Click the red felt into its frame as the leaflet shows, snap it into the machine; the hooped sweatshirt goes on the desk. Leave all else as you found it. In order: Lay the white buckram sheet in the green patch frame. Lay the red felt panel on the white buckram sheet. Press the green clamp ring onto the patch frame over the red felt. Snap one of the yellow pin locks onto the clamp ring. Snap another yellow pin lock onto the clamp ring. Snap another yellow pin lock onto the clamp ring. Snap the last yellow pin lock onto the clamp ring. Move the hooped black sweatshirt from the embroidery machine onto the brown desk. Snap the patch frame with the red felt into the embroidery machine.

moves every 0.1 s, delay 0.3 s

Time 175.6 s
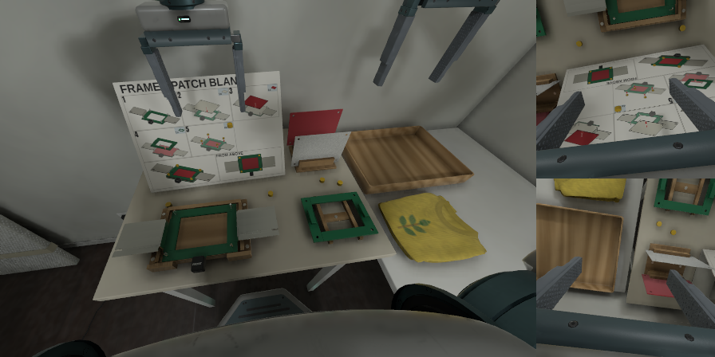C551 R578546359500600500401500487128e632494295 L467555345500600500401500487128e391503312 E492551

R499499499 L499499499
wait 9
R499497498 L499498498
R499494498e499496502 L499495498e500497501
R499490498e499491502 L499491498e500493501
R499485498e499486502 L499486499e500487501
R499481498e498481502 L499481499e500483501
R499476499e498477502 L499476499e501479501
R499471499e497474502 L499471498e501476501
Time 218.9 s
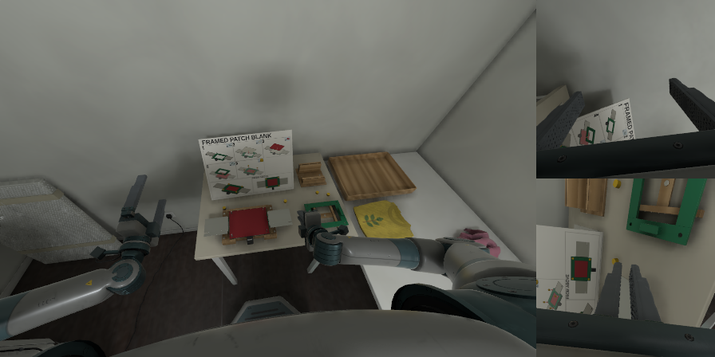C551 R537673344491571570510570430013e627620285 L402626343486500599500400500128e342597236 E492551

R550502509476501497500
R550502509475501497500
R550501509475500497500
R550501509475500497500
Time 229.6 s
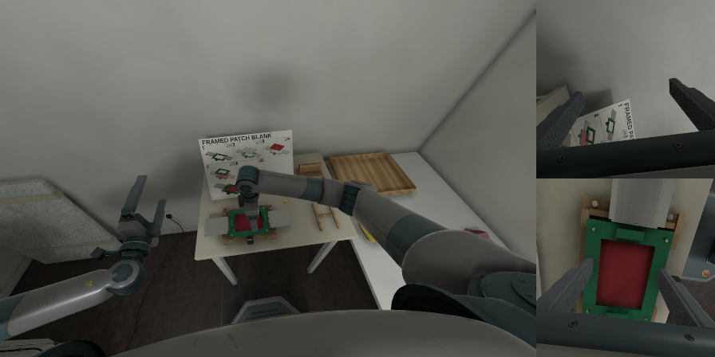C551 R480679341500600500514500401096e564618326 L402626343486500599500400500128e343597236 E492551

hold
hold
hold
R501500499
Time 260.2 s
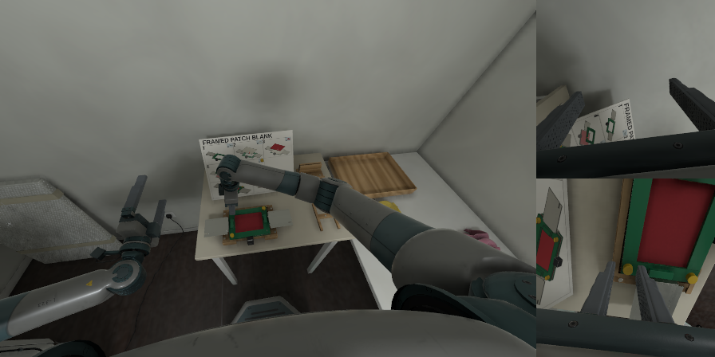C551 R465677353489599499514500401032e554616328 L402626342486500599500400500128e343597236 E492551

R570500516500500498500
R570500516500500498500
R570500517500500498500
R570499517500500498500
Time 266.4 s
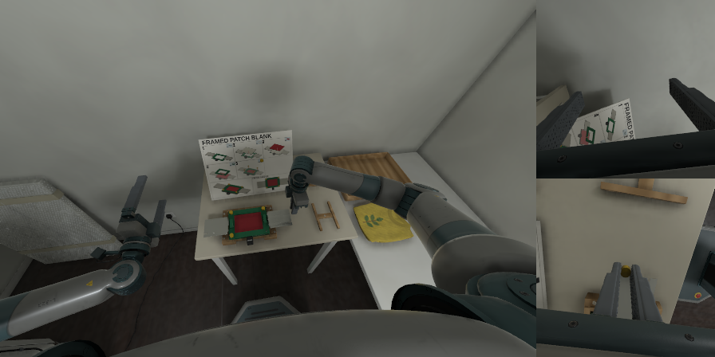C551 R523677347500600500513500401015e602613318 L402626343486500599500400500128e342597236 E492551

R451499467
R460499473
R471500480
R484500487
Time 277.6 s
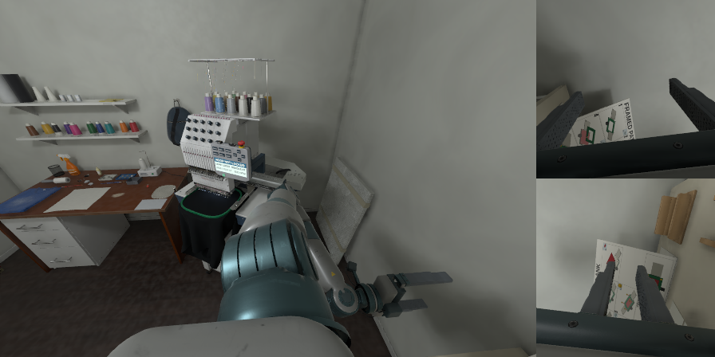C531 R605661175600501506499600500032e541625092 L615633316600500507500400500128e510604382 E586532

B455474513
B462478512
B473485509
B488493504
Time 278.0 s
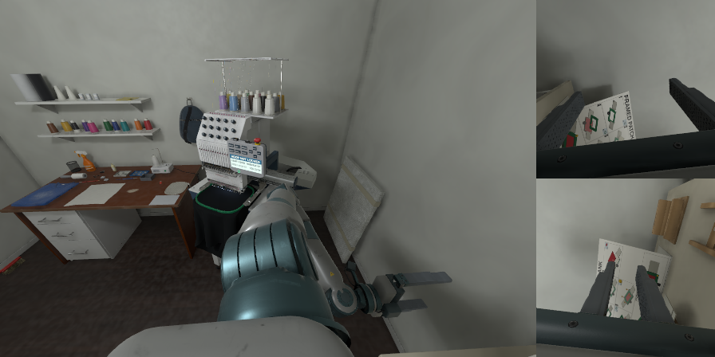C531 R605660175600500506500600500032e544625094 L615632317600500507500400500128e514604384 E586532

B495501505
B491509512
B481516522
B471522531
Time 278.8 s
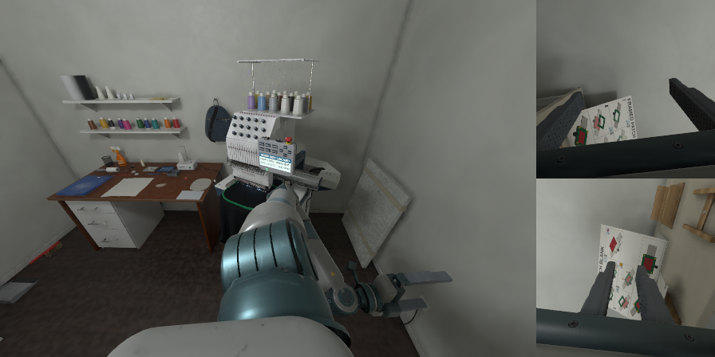C531 R604661175600501507499600500032e540625097 L614633317600500507500400500128e505604386 E586532

B447538559
B447538559
B449537557
B452535554
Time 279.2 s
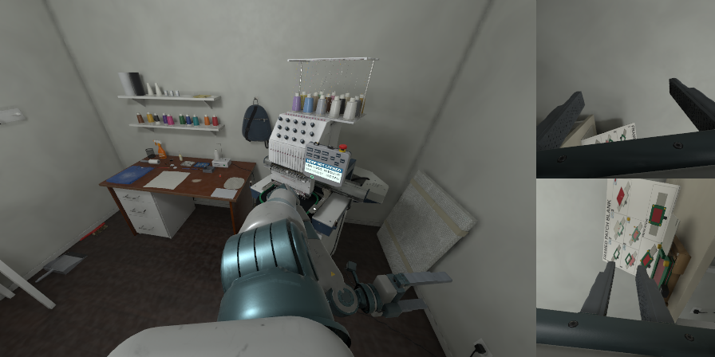C531 R605660175600500506500600500032e542625097 L615633317600500507500400500128e506604386 E586532

B456532548
B462527541
B471522533
B480516524
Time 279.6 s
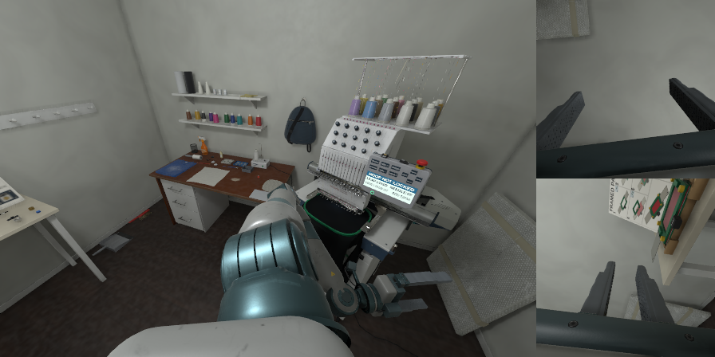C532 R605660175600500506500600500032e543625095 L615633316600500507500400500128e509604384 E586532

B488509514
B495505507
B497508508
B494517516
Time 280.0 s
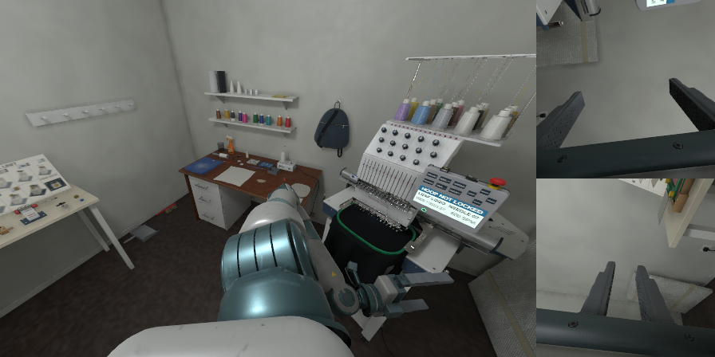C532 R606660174600500506500600500032e544625092 L616633316600500507500400500128e515604382 E586532

B488528527
B482538537
B478547545
B475553551
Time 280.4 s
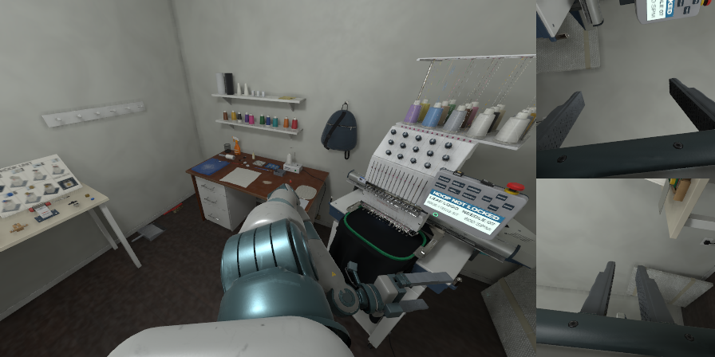C531 R605661176600501507499600501032e542625099 L615633318600501507501400499128e508604388 E586532

B473556556
B472558559
B472559560
B472558559
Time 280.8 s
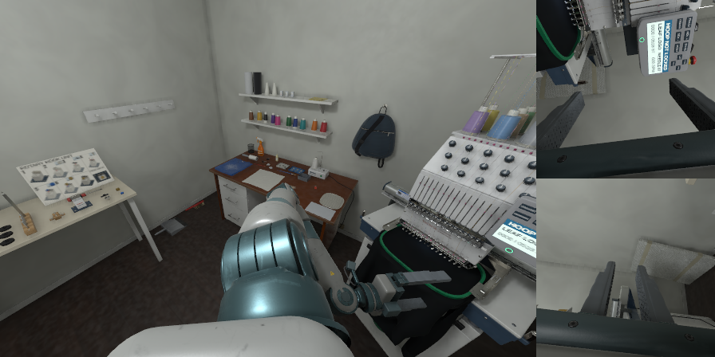C531 R605660175600500507500600500032e544625098 L615633317600500507500400500128e507604387 E586532

B473556556
B476552551
B479545545
B483537537
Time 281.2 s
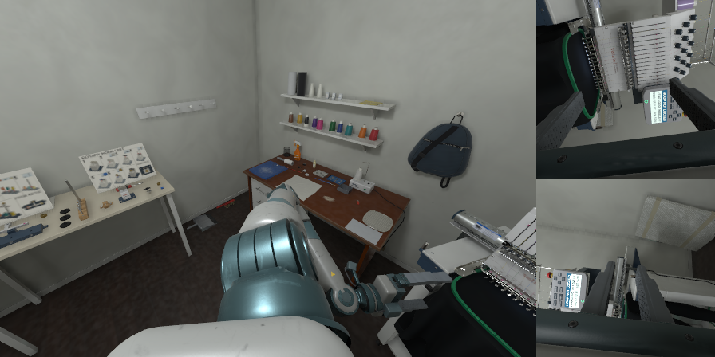C531 R605660175600500506500600500032e543625097 L615633317600500507500400500128e508604386 E586532

B487528528
B492518518
B497508508
hold
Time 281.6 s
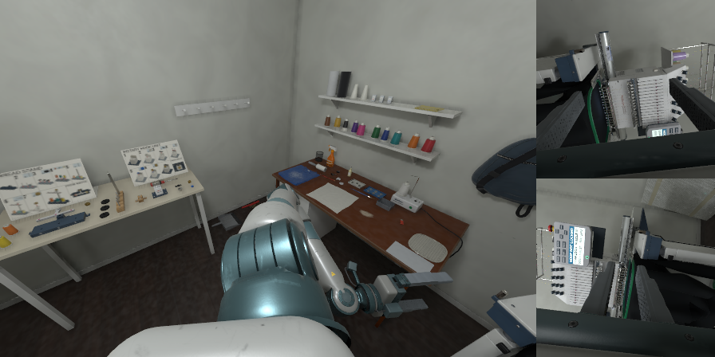C532 R606660174600500506500600500032e544625093 L616633316600500507500400500128e512604383 E586532

hold
hold
hold
hold
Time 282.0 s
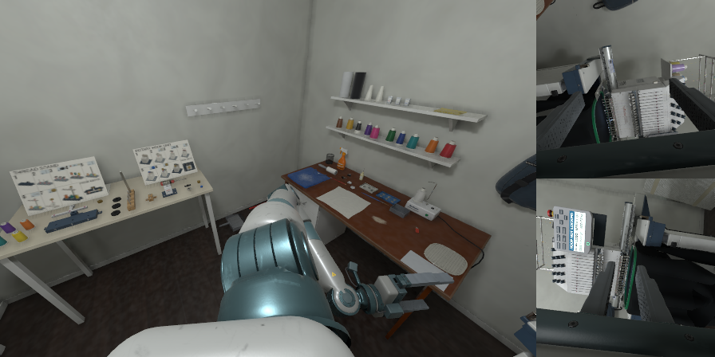C531 R606660174600501506499600500032e543625093 L616633316600500507500400500128e514604383 E586532

hold
hold
hold
E499500
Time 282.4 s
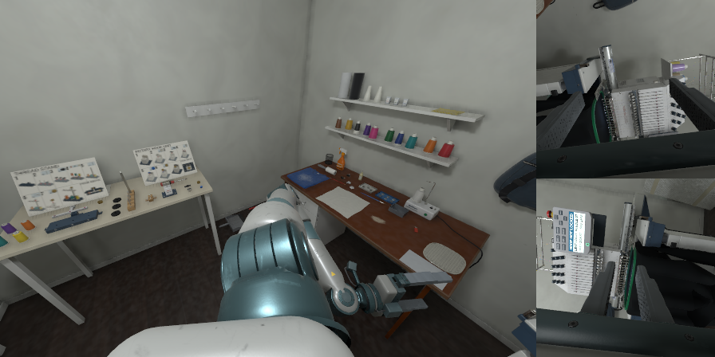C531 R605660175600500506500600500032e543625094 L615633317600500507500400500128e513604383 E586532

E488502
E465505
E435509
E403513
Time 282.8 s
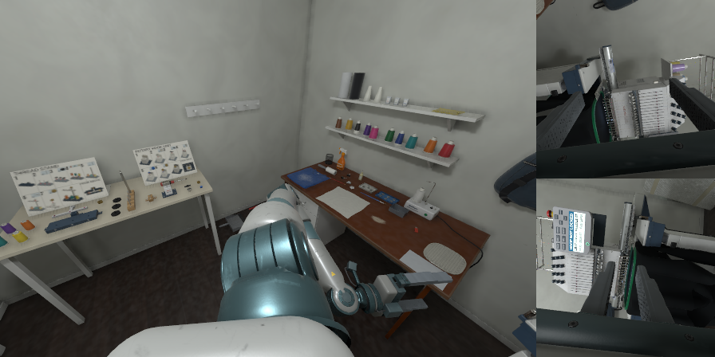C531 R605660175600501507499600500032e543625094 L615633317600500508500400500128e512604384 E586532

E376516
E356519
L499499499 E344521
E341521
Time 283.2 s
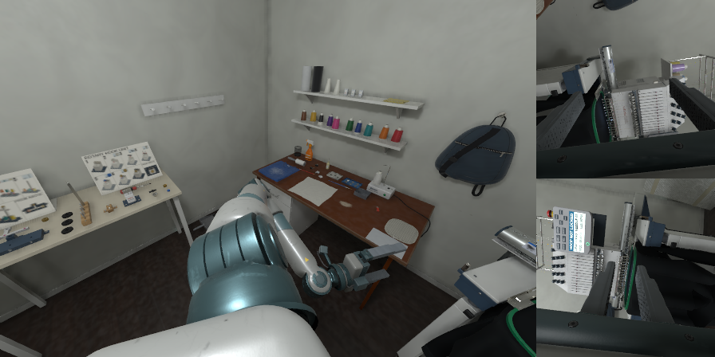C534 R616659209594500535500600500032e580624113 L585632347593500536500400500128e467603381 E569534

E347520
E362518
E385516
E415512
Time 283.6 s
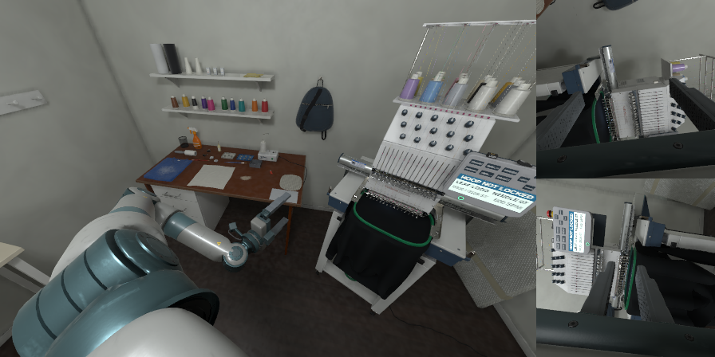C539 R603658286552500585500600500032e634622189 L493630376551500586500400500128e379601330 E531539

E448507
hold
hold
hold
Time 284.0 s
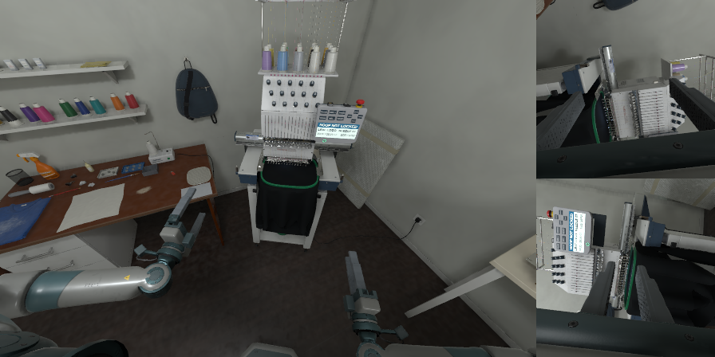C543 R564656329506500600500600500032e637621257 L425629357506500600500400500128e346600264 E503543

hold
hold
hold
R497501512500500500524 L506504508500500500460
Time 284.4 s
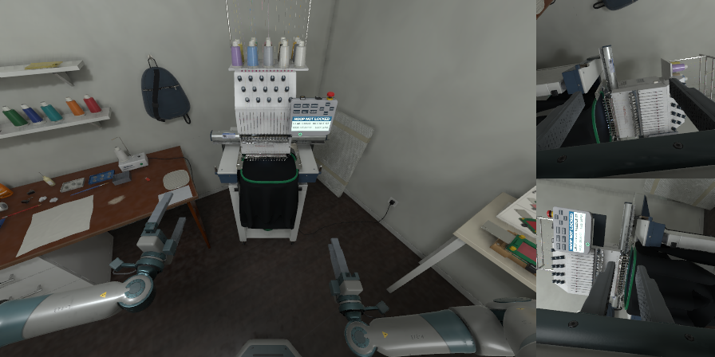C543 R558656333501500600500600500032e635621265 L418629353500500600500400500128e344600256 E500543

R493504527 L513511518500500500460
R488507545 L522518531500500500460
R486509557e481503531 L527523540500500500468
R484510564e477503536 L530526544
R483510566e476502537 L532527546
R483510566e474502535 L533528546
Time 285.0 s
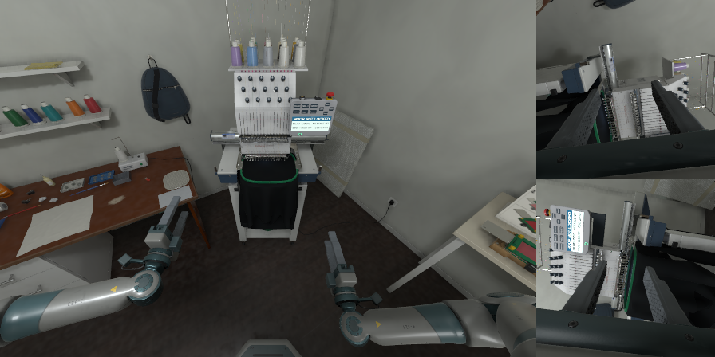C543 R556658343501500600500600500056e631622271 L422633360500500600500400500061e350608262 E500543

R483509566e472502534 L533527546
R483510565e470501534 L532527545
R483510566e468501534 L532527546
R483510566e466501533 L532527546
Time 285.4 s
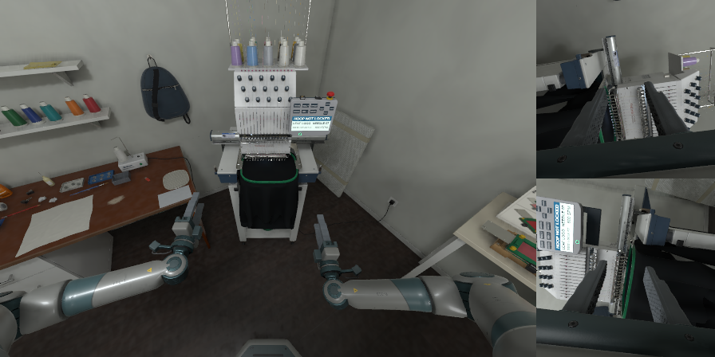C543 R550662368501500600500600500056e622623283 L434643378500500600500400500056e363619272 E500543

R483510566e463501532 L532527546
R483509566e461500532 L532527546
R483509565e457499532 L532528546
R483510564e455499531 L532528546
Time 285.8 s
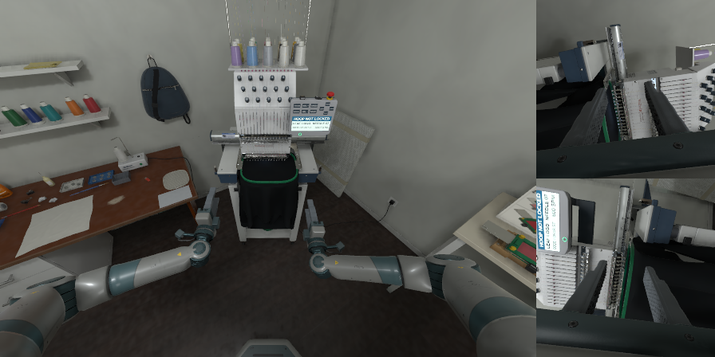C543 R545665388501500600500600500056e611624294 L444652391500499600500400499056e377627282 E500543

R484509560500500500500e453498528 L532527545
R487507549 L531526544
R490505536 L528524541
R494502520 L523519533
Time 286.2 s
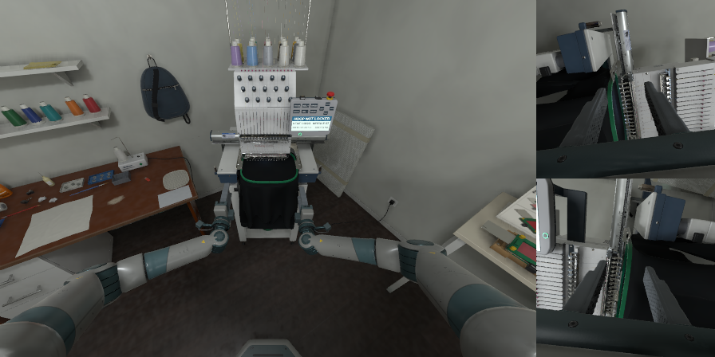C543 R539669410501500600500600500056e597624304 L455661407500499600500400499056e394632292 E500543

R498500508 L517514523
R500500501 L510508512
hold
hold
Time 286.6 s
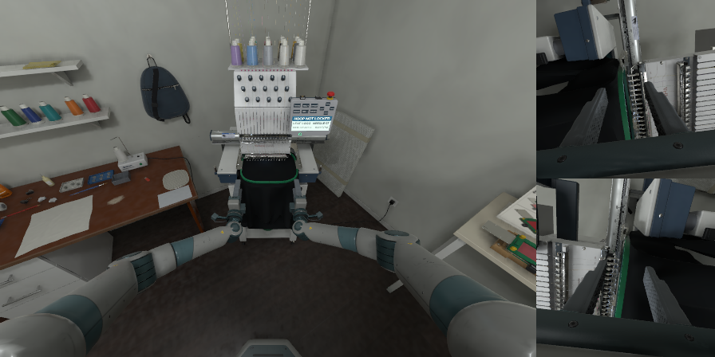C543 R536671422501499600500600501056e588623307 L464669420500499600500400499056e410633299 E500543

hold
L500499499500501500500
hold
hold
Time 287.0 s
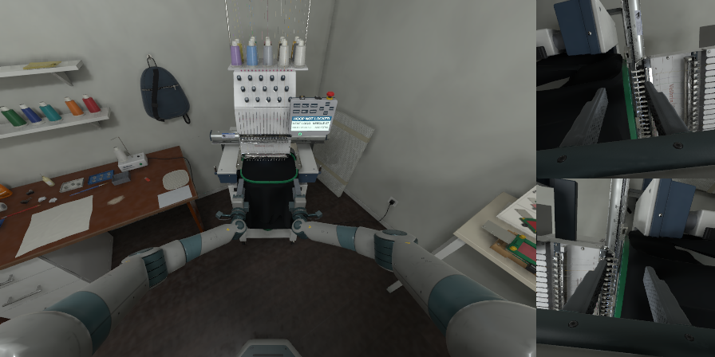C543 R536671423501500600500600500056e588623308 L465671423500500600500400500056e412633300 E500543

hold
hold
hold
R499498498
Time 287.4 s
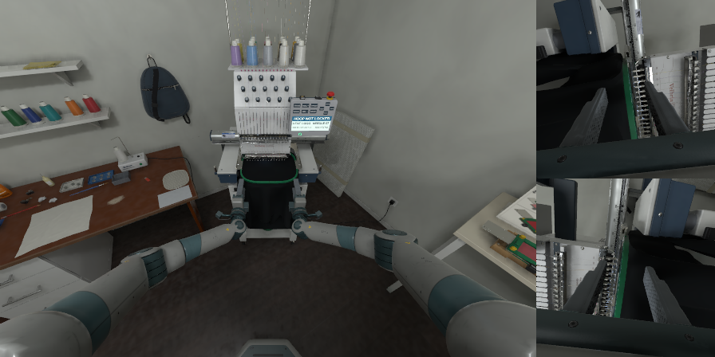C543 R536671423501500600500600500056e588623308 L466671423501500600500400500056e412633300 E500543

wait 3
R502500508 L501499509
R503501518500499500500 L501500518500499500500
R503501525 L502501525
R502501526 L502501526
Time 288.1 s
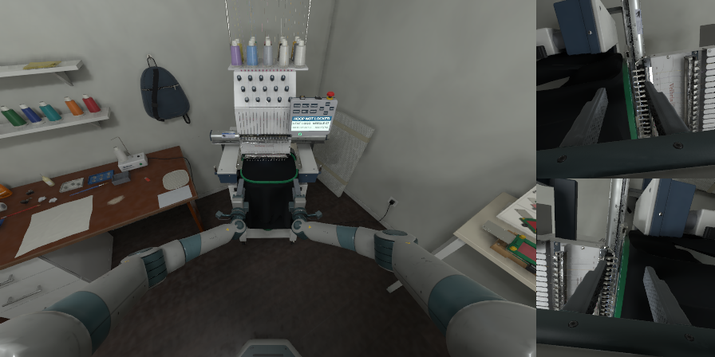C543 R536671423501500600500600500056e588624308 L466671423501500600500400500056e412633301 E500543

R502500524 L501500523
R500499521 L500499520
R500499519 L500498518
R499499518 L499499518
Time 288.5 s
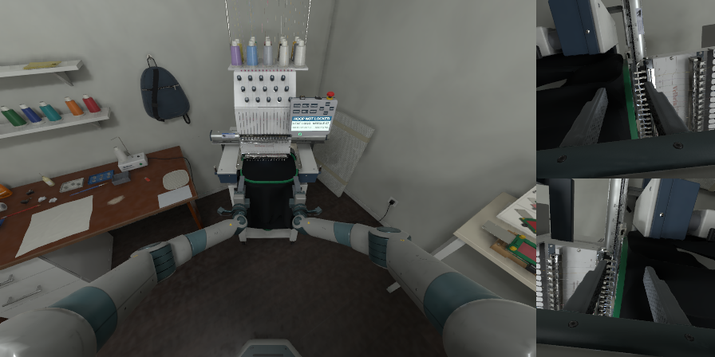C543 R537672431500500600500600500056e582622311 L466672431500500600500400500056e420631305 E500543

R500499517 L500498518
R500498515 L500498516
R500498510 L500498510
hold
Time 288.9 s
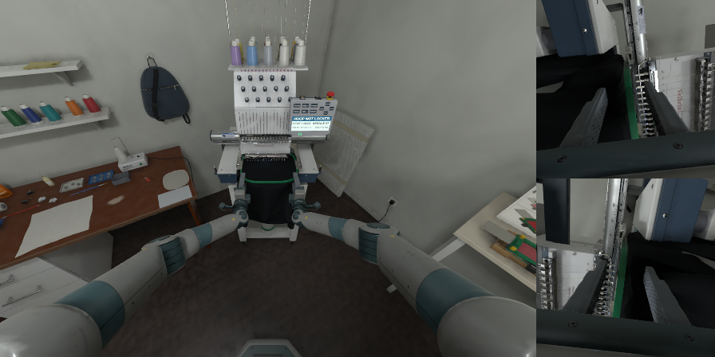C543 R537672438500500600500600500056e575622313 L466672438500500600500400500056e427628309 E500543

hold
hold
hold
R500499499500500500460 L501497499500500500460
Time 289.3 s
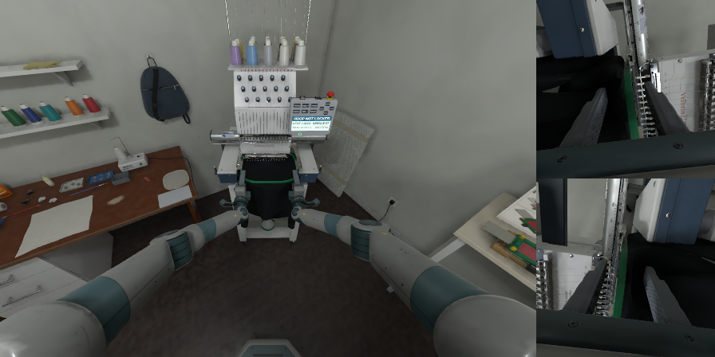C543 R537672441500500600500600500056e572621314 L466672441500500600500400500056e429627311 E500543

R500499499500500500460 L501498499500500500460
R500498498500500500460 L500497499501500500461
R500498498500500500478
hold
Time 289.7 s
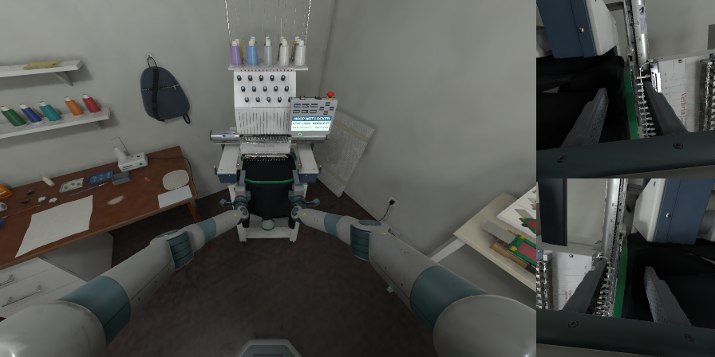C543 R537672441500500600500600500022e572621314 L466673441500501600500400501025e429627311 E500543

hold
hold
hold
hold
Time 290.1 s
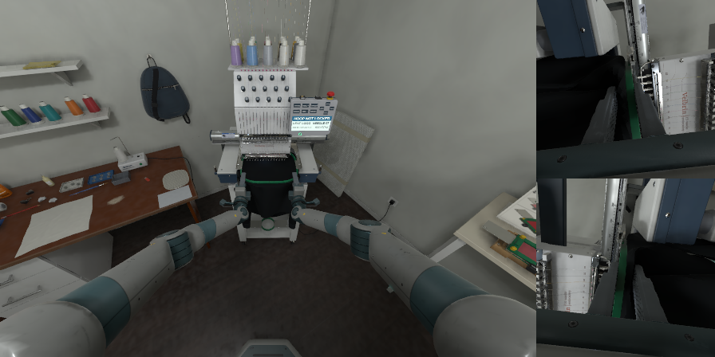C543 R537672441500500600500600500022e572621314 L466673441500501600501400501025e429627311 E500543

hold
hold
hold
hold
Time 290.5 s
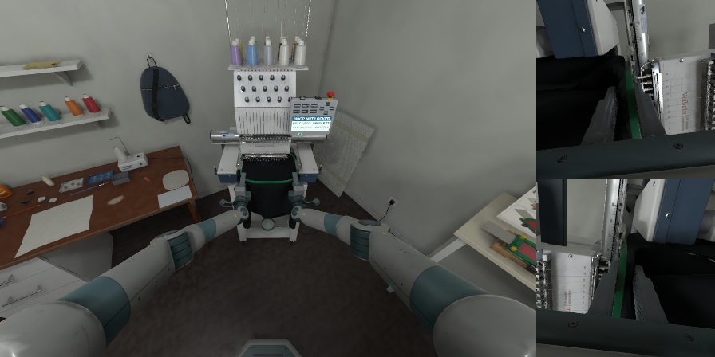C543 R537672441500500600500600500022e572621314 L466673441500501600501400501025e429627311 E500543

hold
hold
hold
hold
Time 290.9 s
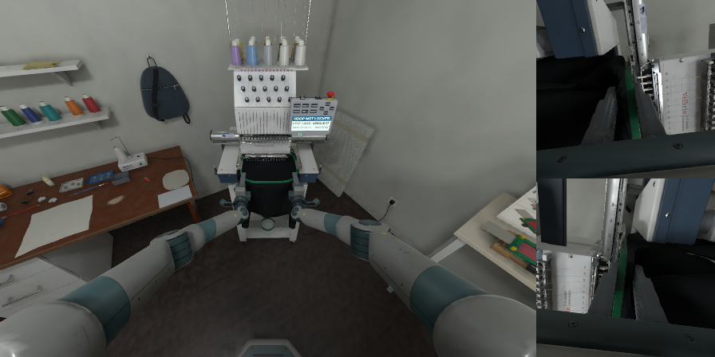C543 R537672441500500600500600500022e572621314 L466673441500501600501400501025e429627311 E500543

hold
hold
hold
hold
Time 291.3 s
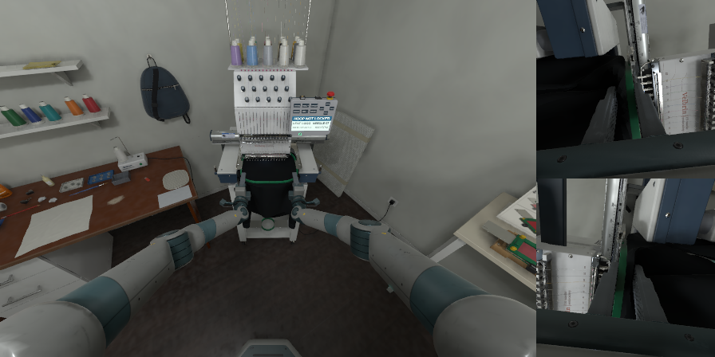C543 R537672441500500600500600500022e572621314 L466673441500501600501400501025e429627311 E500543

hold
hold
hold
hold
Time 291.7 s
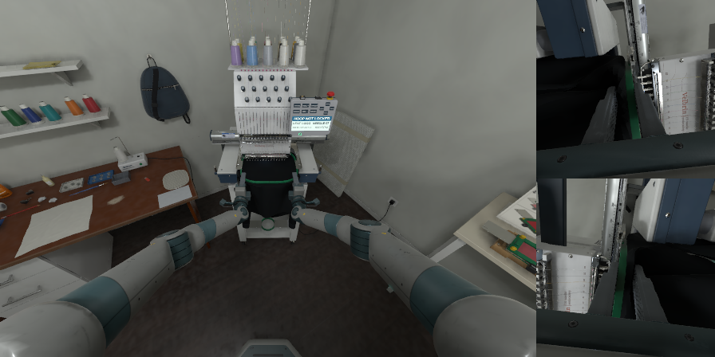C543 R537672441500500600500600500022e572621314 L466673441500501600501400501025e429627311 E500543

hold
hold
hold
hold
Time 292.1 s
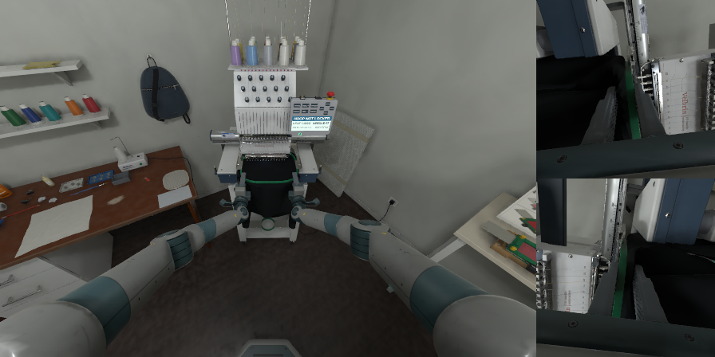C543 R537672441500500600500600500022e572621314 L466673441500501600501400501025e429627311 E500543

hold
hold
hold
hold
hold
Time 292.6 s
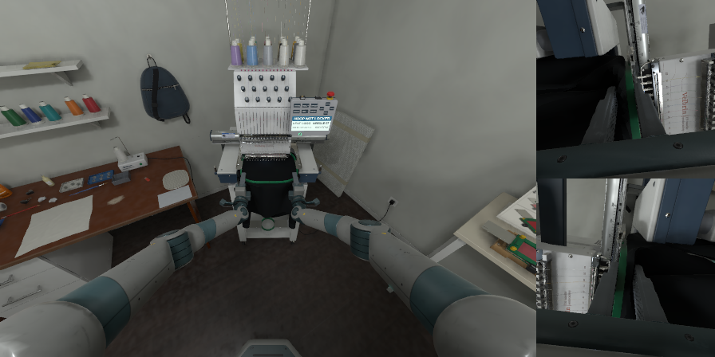C543 R537672441500500600500600500022e572621314 L466673441500501600501400501025e429627311 E500543

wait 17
R500498497
L501495498
hold
R500498493 L501495494
R500498486 L500495487
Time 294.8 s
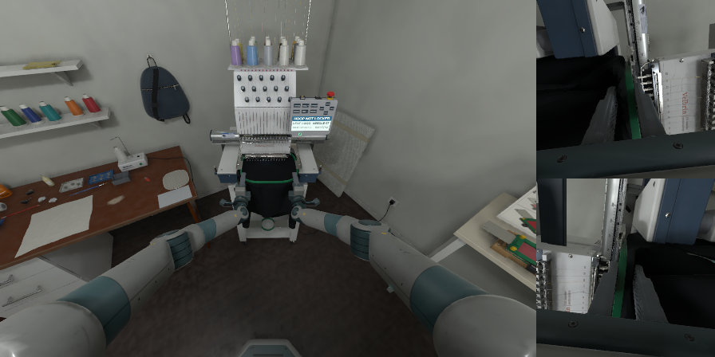C543 R537672441500500600500600500022e572621314 L466673441500501600501400501025e429627310 E500543

R500498478501500500500e515502496 L501495480e486504494
R500498473 L500495474502500499500
R500497471 L500495472
R500496472 L500494473
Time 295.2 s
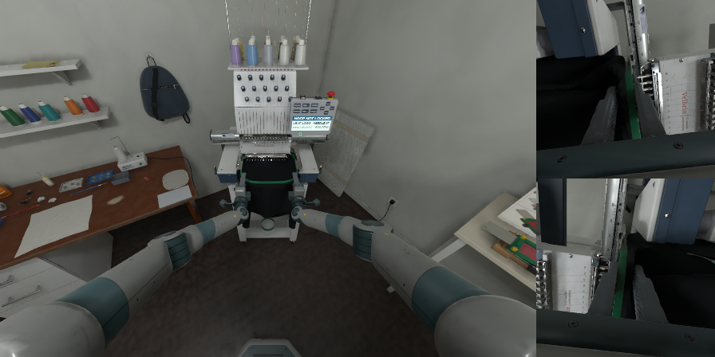C543 R537672438500500600500600500022e576621312 L466672438500501600501400501025e426628308 E500543

R500496473 L501494473
R500495473 L500493474
R500495473 L500493474
R499495476 L500494476
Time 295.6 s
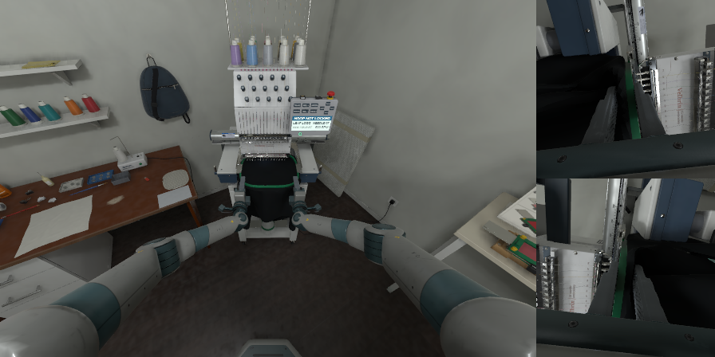C543 R537672430500501600500600499022e583622310 L466672430500501600500400501025e419630304 E500543

R499495482502499499500 L500495481
hold
R500497494
R500497497
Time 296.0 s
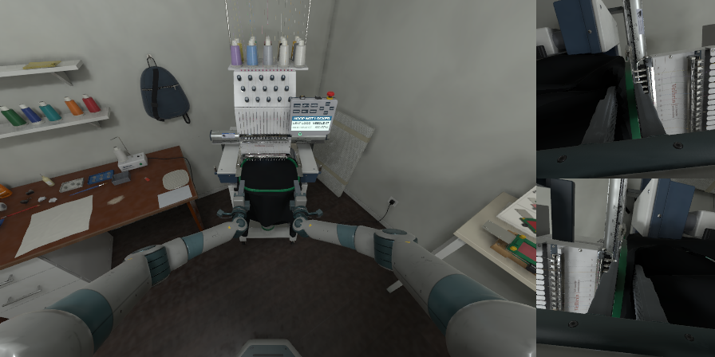C543 R537671423500501600500600499022e589623307 L466671423499501600500400501025e413633301 E500543

hold
hold
L500496497
R499497495 L500497495
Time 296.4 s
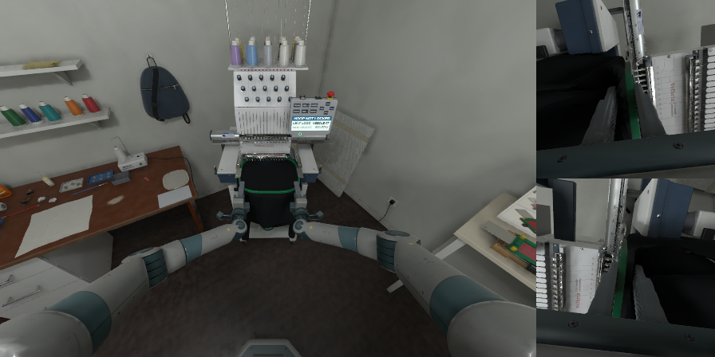C543 R537671422500500600500600500022e590624306 L466671422500501600500400501025e412633300 E500543

R499497493 L500497493
R499497491 L500497492
R499497491 L500496491
R499497491 L500496491
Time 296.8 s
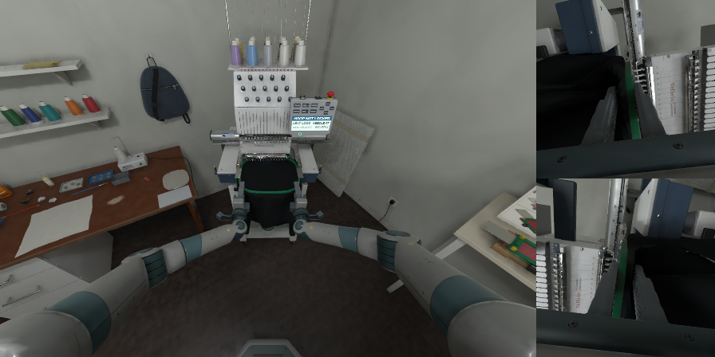C543 R537671421500500600500600500022e590624306 L466671421500501600500400501025e412633299 E500543

R500497491 L500496491503500500500
R500497491 L500496491
R500497491 L500496491
R500497491 L500496491
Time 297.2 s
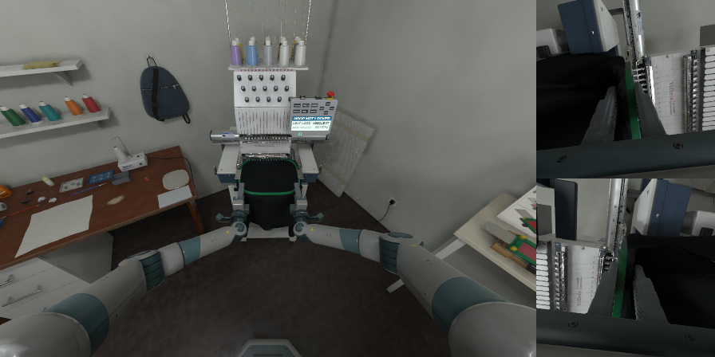C543 R537671419500500600500600500022e592624305 L466671419499501600500400501025e411634298 E500543

R500497491502500500500 L500496491
R499497491e499500501 L500497491
R499497491 L500497492
R500497492 L500497492
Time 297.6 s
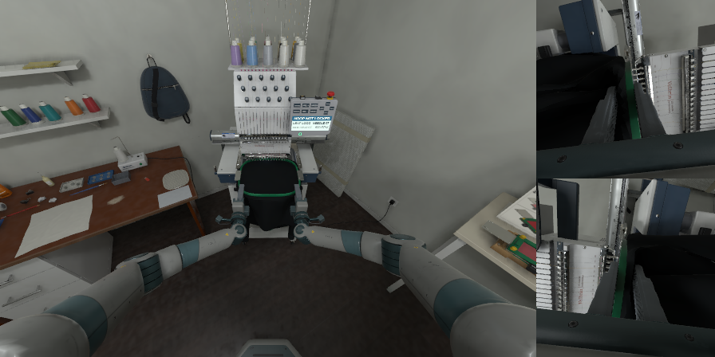C543 R537671416500500600499600500022e593625304 L466671416499500600501400500025e409635296 E500543

R500497492 L500496492
R499497491 L500496491e499499500
R499497491 L500496491
R499497491502499499500 L500496491
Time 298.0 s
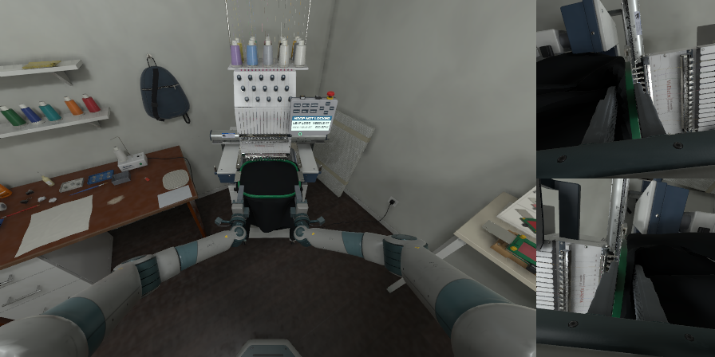C543 R537671414500500600500600500022e594624304 L466671414500500600501400500025e408635295 E500543

R500497491 L500497491
R500497491 L500497491
R500497492 L500496492
hold
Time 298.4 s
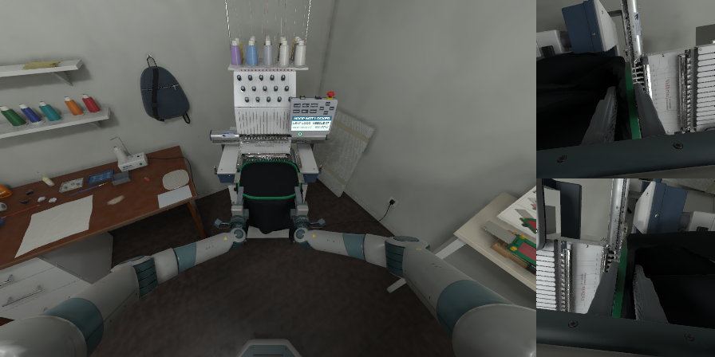C543 R537671411500499600500600501022e595625303 L466671412499500600501400500025e407635294 E500543

L500497497
hold
hold
R500498485 L500497486
